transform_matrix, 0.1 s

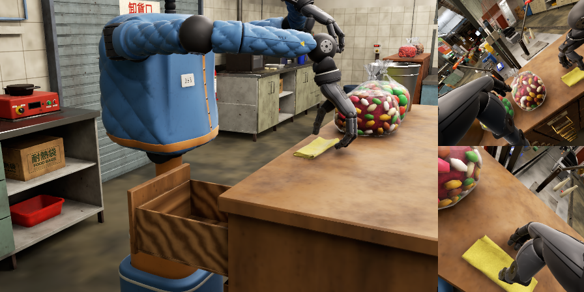R 635 -176 1066, -36 -1 -93, 93 1 -36, 52, tips 17 12 124, 27 81 125, 6 81 125, -16 80 122. L 515 108 1273, 0 0 -100, -100 0 0, 96, tips 17 13 122, 29 -106 123, 6 -107 125, -18 -107 121. Camera 919 -1270 1328, -47 85 -25, 88 48 -1
right matrix: -0.007 0.931 -0.364 0.635 1.000 0.005 -0.006 -0.176 -0.004 -0.364 -0.931 1.066; gripper: 0.052; thumb: 0.017 0.012 0.124; index: 0.027 0.081 0.125; middle: 0.006 0.081 0.125; ring: -0.016 0.080 0.122
left matrix: 0.000 -1.000 -0.002 0.515 -1.000 0.000 0.001 0.108 -0.001 0.002 -1.000 1.273; gripper: 0.096; thumb: 0.017 0.013 0.122; index: 0.029 -0.106 0.123; middle: 0.006 -0.107 0.125; ring: -0.018 -0.107 0.121

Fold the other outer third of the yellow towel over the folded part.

right matrix: -0.016 0.963 -0.270 0.637 1.000 0.015 -0.003 -0.177 0.001 -0.270 -0.963 1.067; gripper: 0.055; thumb: 0.017 0.011 0.124; index: 0.026 0.082 0.124; middle: 0.006 0.083 0.124; ring: -0.016 0.082 0.121
left matrix: 0.000 -1.000 -0.001 0.515 -1.000 0.000 0.001 0.107 -0.001 0.001 -1.000 1.273
